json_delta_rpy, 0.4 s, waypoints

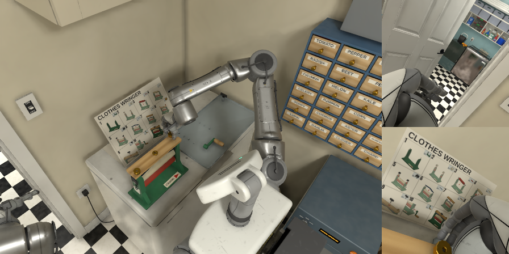R 531 -165 245, -1 -1 -100, 97 -23 -1, 31, tips 15 27 134, 26 74 135, 7 74 135, -11 44 71. L 605 421 376, 62 -65 -44, -69 -72 7, 104, tips 9 10 133, 25 -112 135, 6 -113 135, -11 -113 131. Base. Camera -74 335 1124, 47 -49 -73, -71 -70 1

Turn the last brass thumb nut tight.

{"right": {"position": {"x": 0.2, "y": -1.3, "z": 1.9}, "rotation": {"roll": 0.9, "pitch": -0.7, "yaw": 18.1}, "thumb": {"thumb_x": -0.4, "thumb_y": -0.4, "thumb_z": 0.1}, "middle": {"middle_x": 0.0, "middle_y": 0.1, "middle_z": 0.1}, "ring": {"ring_x": 0.0, "ring_y": 0.0, "ring_z": 0.1}}, "left": {"position": {"x": 0.1, "y": -0.5, "z": 0.1}, "rotation": {"roll": 0.1, "pitch": 0.0, "yaw": 0.1}, "middle": {"middle_x": 0.0, "middle_y": 0.1, "middle_z": 0.0}}, "base": {"forward": 0.1, "left": -0.1, "turn_left": 0.0}}
